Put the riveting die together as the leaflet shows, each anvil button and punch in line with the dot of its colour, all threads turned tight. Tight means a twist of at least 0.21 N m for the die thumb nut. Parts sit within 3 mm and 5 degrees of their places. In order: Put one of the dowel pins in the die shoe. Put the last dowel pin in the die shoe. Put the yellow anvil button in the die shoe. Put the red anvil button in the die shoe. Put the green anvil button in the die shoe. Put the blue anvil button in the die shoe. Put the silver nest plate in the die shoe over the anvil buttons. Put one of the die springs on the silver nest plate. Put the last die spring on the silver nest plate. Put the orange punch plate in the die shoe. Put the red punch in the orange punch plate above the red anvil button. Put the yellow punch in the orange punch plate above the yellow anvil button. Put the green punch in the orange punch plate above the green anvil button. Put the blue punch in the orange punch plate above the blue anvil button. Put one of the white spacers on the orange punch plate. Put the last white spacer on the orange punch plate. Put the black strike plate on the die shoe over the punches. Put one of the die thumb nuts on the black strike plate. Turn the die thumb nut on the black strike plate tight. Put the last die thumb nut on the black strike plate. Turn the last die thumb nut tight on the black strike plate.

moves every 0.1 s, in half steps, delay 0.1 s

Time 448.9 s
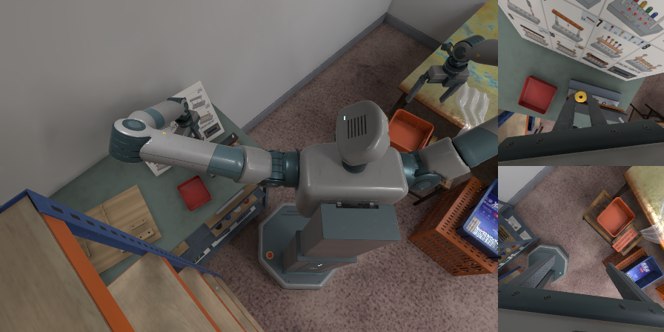C565 R677737437500600500600500498128e704630367 L436775409512599495534501594027e416657345

L636482555502464498500
L636490551502464498500
L631502545502466498500
L612514538502472498500
L582524526502480498500
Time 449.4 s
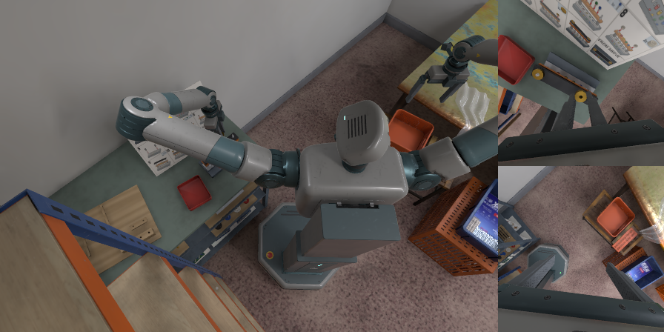C565 R677737437500600500600500498128e704630366 L465774421513599498508501600027e419655366

L550524514502488498500
L525516505
hold
hold
hold
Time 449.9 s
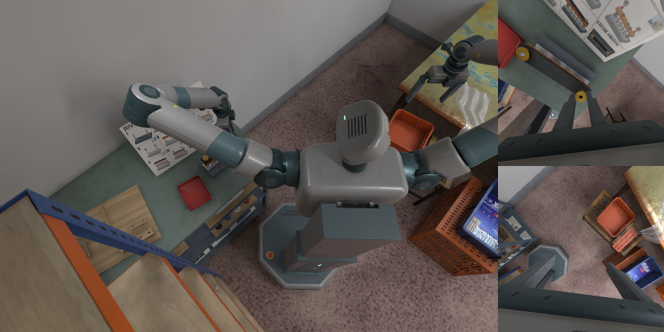C565 R677737437500600500600500498128e704630366 L471777423514599500503500600027e421656372

hold
hold
hold
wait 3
L506500501
L513500504
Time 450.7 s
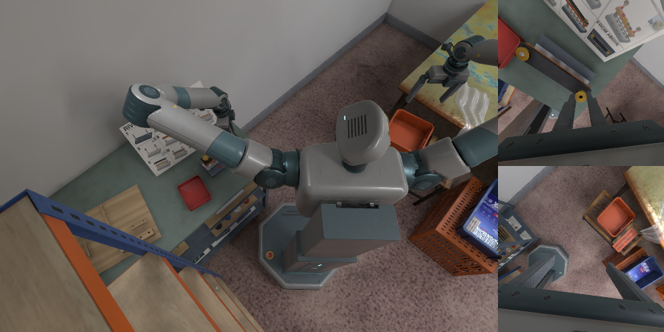C565 R677737437500600500600500498128e704630366 L471777423514599500503500600027e421656373

L513500504
hold
hold
L502498498
hold
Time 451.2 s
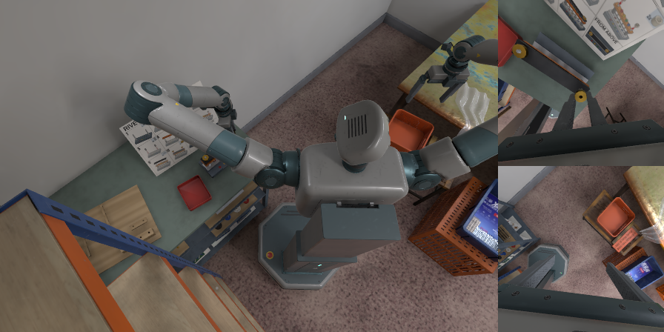C565 R677737437500600500600500498128e704630366 L473777424514599500503500600027e421656375

hold
hold
L500506500
L500512500
L502516498
L502516498
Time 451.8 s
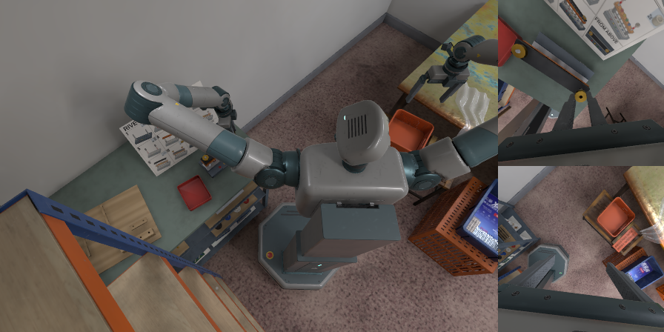C565 R677737437500600500600500498128e704630366 L473779424514599499503500600027e421657376

L502514498
L500516498
L500516498
L500516498
hold
